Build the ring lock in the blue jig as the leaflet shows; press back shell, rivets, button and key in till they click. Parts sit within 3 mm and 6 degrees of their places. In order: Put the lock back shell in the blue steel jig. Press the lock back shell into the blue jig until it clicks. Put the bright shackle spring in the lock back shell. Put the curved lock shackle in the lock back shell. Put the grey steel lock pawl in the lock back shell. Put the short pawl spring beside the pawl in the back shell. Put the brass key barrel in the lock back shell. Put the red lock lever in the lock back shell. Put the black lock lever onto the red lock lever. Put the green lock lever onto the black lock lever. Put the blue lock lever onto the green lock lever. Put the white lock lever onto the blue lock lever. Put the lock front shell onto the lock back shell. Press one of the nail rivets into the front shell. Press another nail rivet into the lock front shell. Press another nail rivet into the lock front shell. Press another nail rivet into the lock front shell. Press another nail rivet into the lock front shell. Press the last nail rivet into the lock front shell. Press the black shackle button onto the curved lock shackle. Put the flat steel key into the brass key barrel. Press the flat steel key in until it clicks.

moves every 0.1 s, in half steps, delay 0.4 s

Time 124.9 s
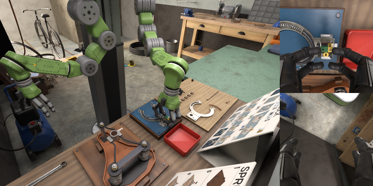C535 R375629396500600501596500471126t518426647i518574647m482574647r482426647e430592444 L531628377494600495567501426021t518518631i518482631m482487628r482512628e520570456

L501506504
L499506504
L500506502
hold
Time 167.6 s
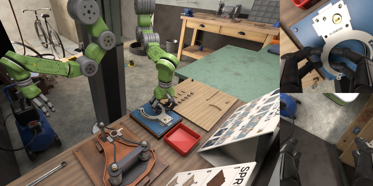C535 R375629396500600500596500471126t518426647i518574647m482574647r482426647e429592444 L530630397501600502402502478015t519516630i518485631m482484631r482516631e516568472

L501498504
L502494502
L500490502
hold
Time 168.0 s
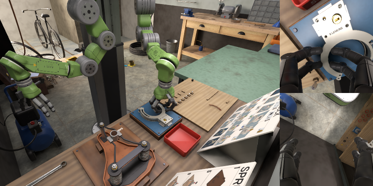C535 R375629396500600500596500471126t518426647i518574647m482574647r482426647e429592444 L530630397501600502402502478015t519516630i518484631m482484631r482515631e517568472

L499494504
hold
hold
L500498502
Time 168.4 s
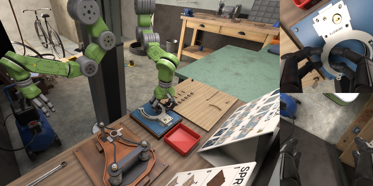C535 R375629396500600501596500471126t518426647i518574647m482574647r482426647e429592444 L530629397501600502402502478015t519516631i518485631m482484631r482516631e516567472

L500500502498500498500
L500500502
L500502502
L500502502
L500502502
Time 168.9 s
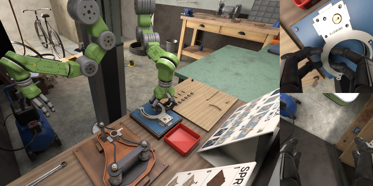C535 R375629396500600501596500471126t518426647i518574647m482574647r482426647e429592444 L530629397502600503402502478015t519516631i518485631m482484631r482516631e516567472

L500504502m500524482r500476484
L500504502
L500502502
hold
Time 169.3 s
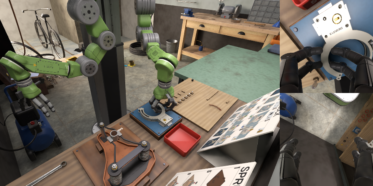C535 R375629396500600501596500471126t518426647i518574647m482574647r482426647e429592444 L530630397503600502403503478015t519516631i518485631m482484631r482516631e516568472

hold
hold
L500500502t500488492i500519489m500519487r500481489
Lt500496498i500507497m500507497r500493497
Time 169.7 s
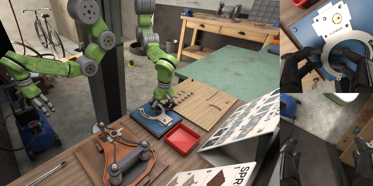C535 R375629396500600500596500471126t518426647i518574647m482574647r482426647e429592444 L530631397502600502402503478015t519516631i518485631m482484631r482516631e516568472

Lt500501500i500500501m500499500r500501500
L500498502t500502500i500499500
Lt500503500i500498500m500498500r500502500
Lt500503500i500497500m500497500r500503500
Li500497500m500497500r500503500
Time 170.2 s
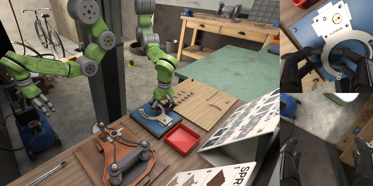C535 R375629396500600501596500471126t518426647i518574647m482574647r482426647e429592444 L530631397502600502402503478016t519517631i518484632m482484631r482516631e516568472

hold
L502496502
L501484504i500500499m500500499
L506472509500498500500t500499500
L524472530500492500500
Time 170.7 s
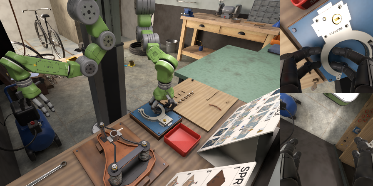C535 R375629396500600501596500471126t518426647i518574647m482574647r482426647e429592444 L530631397502600502402503478022t519520631i518481632m482481631r482519631e516568472

L545480550500484502500
L559492568498478502500
L566502573498476502500
L561508570500478502500e512520548
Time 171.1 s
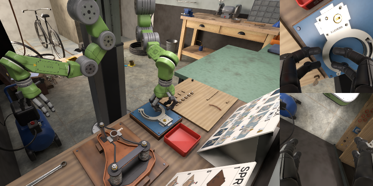C535 R375629396500600501596500471126t518426647i518574647m482574647r482426647e429592444 L531627398502600502403503477022t519520631i518481631m482481631r482519631e516567472

Re500500500 L549512557500482502500e509528537
L535522540500488500500
L521528525502492500500
L510518512
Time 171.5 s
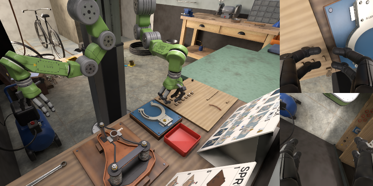C535 R375629396500600500596500471126t518426647i518574647m482574647r482426647e429592444 L544626412501600500408501461021t519519631i518481631m482481631r482519631e519569484

hold
hold
hold
L498498500500484500500t500497500i500503500m500503500r500497500
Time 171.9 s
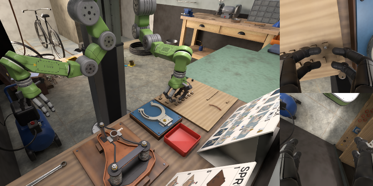C535 R375629396500600501596500471126t518426647i518574647m482574647r482426647e429592444 L551631419500600500411500454021t519519631i518481631m482481631r482519631e520574490

L496498497500466500500t500498499i500503499m500503499r500497499
L497500495500452500500t500493496i500511495m500510495r500489494
L497500495500442500500t500497500i500503500m500503500r500497500
L497498495498434498500t500496498i500508497m500508497r500492497
L495498495498430498500t500502502i500497503m500498503r500502503
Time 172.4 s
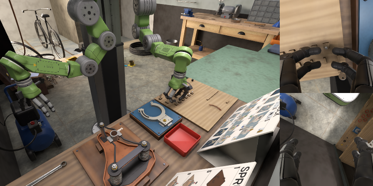C535 R375629396500600500596500471126t518426647i518574647m482574647r482426647e429592444 L551631419500600500414500450021t519518631i518482631m482481631r482519631e521574490

L495498495500428500500t500499499i500503499m500503499r500496499
L497500495500430500500t500501502i500496502m500497502r500504502
L497500495500432500500
L495500495500438500500m500497502
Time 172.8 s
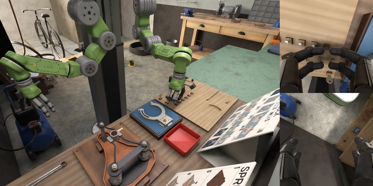C535 R375629396500600501596500471126t518426647i518574647m482574647r482426647e429592444 L550631418500600500442500418009t519513629i518488629m482487629r482512629e521577489

L497498495500448500500
L496498497500460500500
L498498500498478500500
hold
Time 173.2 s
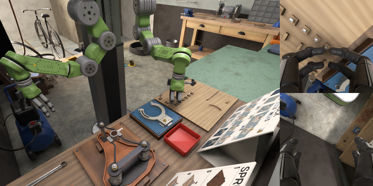C535 R375629396500600501596500471126t518426647i518574647m482574647r482426647e429592444 L549631416500600501492501400010t519514630i518487630m482487630r482513630e521579487

hold
hold
L502502502
L500506502500502502500
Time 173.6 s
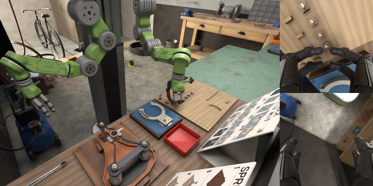C535 R375629396500600501596500471126t518426647i518574647m482574647r482426647e429592444 L548631415500600500522500402012t519514631i518486630m482486631r482514630e521580486

L500508502
L502508502
L502506502
L499506504
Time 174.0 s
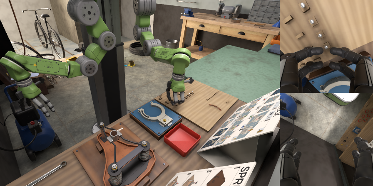C535 R375629396500600501596500471126t518426647i518574647m482574647r482426647e429592444 L548631415500600500522500402012t519514631i518486630m482486631r482514630e521581486

L499506504
L500506502
hold
hold
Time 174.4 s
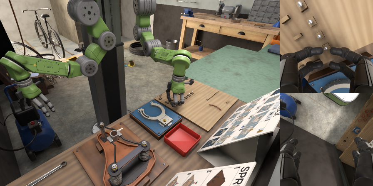C535 R375629396500600501596500471126t518426647i518574647m482574647r482426647e429592444 L549633415500600500521500402012t519514631i518486630m482486631r482514630e521581486

hold
Lt500494500i500504500m500505500r500495500
hold
Li500505500m500505500
Lt500496500i500505500m500505500r500495500
Lt500497500i500505500m500505500r500495500
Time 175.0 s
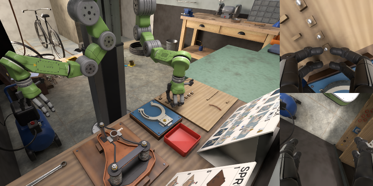C535 R375629396500600501596500471126t518426647i518574647m482574647r482426647e429592444 L548634415500600500521500402012t519514631i518486630m482486631r482514630e521582486

Lt500502500i500499500m500505500r500495500
Lt500500499i500503498m500502499r500499499
Lt500497497i500506496m500504496r500497497
Lt500495498i500507497m500505496r500495497
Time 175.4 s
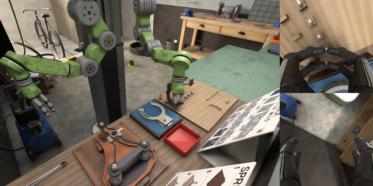C535 R375629396500600501596500471126t518426647i518574647m482574647r482426647e429592444 L548634415500600500521500402002t519508631i518490631m482491631r482509630e521582486

hold
L499492504500502500500
L497480504500504500500r500496498
L487470501500514500500
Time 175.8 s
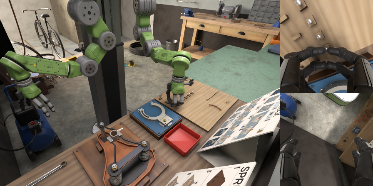C535 R375629396500600501596500471126t518426647i518574647m482574647r482426647e429592444 L548634415500600500521500402002t519509631i518490631m482494631r482507630e521582486

L473468502500530500500i500508496
L458472504500546500500
L448478503500560500500
L444482503500568500500
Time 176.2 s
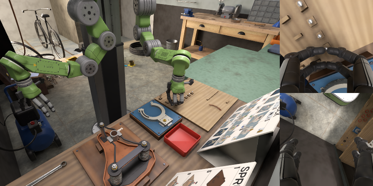C535 R375629396500600501596500471126t518426647i518574647m482574647r482426647e429592444 L548633415500600500520500402002t519508631i518490632m482494630r482506630e521581486

L444484503500570500500
L444486503500570500500
L444488503502570502500
L444488503502568502500
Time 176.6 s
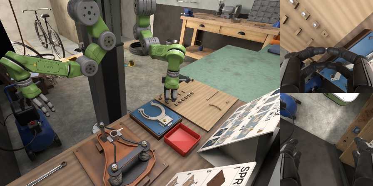C535 R375629396500600501596500471126t518426647i518574647m482574647r482426647e429592444 L540627415500600500487500401002t519508631i518490632m482494630r482506630e518578488

Re500498500 L444492503500562500500e485496505
Re500496500 L451500502500550500500e487510503
L463510502500538502500
L479514502500522502500
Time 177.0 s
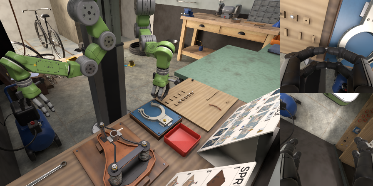C535 R375629396500600501596500471126t518426647i518574647m482574647r482426647e429592444 L528624415500600500438500422002t519508631i518490632m482494630r482506630e514575490

L493508503500508502500
hold
hold
hold
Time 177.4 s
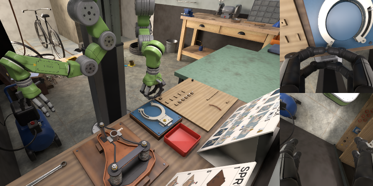C535 R375629396500600501596500471126t518426647i518574647m482574647r482426647e429592444 L517624415501600500413501452002t519508631i518490632m482494630r482506630e511575491

L502500502501500496500
L504504501502500492500
L502506500501500494500
L502508502
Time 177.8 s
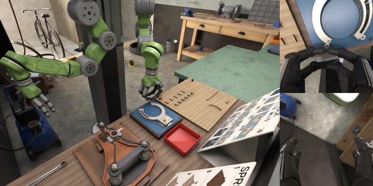C535 R375629396500600501596500471126t518426647i518574647m482574647r482426647e430592444 L516625415500600500411500455002t519508631i518490632m482494630r482506630e511576491

L501508504
L501506504
hold
L500500502
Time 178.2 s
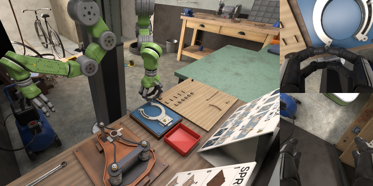C535 R375629396500600501596500471126t518426647i518574647m482574647r482426647e429592444 L516626415503600501411504455002t519508631i518490632m482494630r482506630e510576490

hold
hold
L500502502499500504500
L500506502496500507500
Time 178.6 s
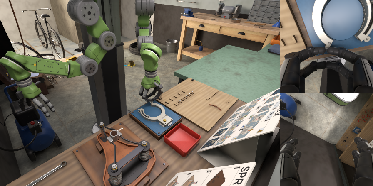C535 R375629396500600500596500471126t518426647i518574647m482574647r482426647e430592444 L516627415504600501411504455002t519508631i518490632m482494630r482506630e510576490

L500510502
L500512502
L500514502
L500520502
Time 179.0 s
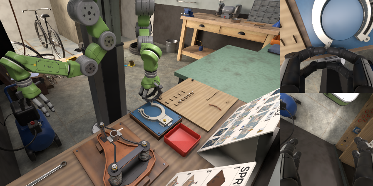C535 R375629396500600501596500471126t518426647i518574647m482574647r482426647e430592444 L516628415503600501411503455002t519508631i518490632m482494630r482506630e510577490

L499524504
L502526502
L502526502
hold
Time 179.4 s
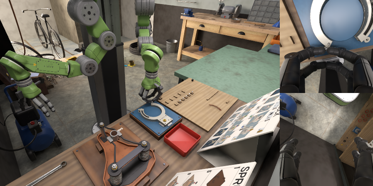C535 R375629396500600500596500471126t518426647i518574647m482574647r482426647e430592444 L516629415501600499411500455002t519508631i518490631m482494630r482506630e510578491

L501514504
L501504504
L502496502
L502490502
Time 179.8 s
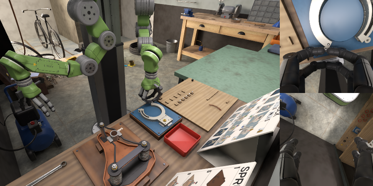C535 R375629397500600500596500471126t518426647i518574647m482574647r482426647e430592444 L516630415501600498411500455003t519508629i518489629m482494630r482506630e510579492

hold
L500494502
hold
hold
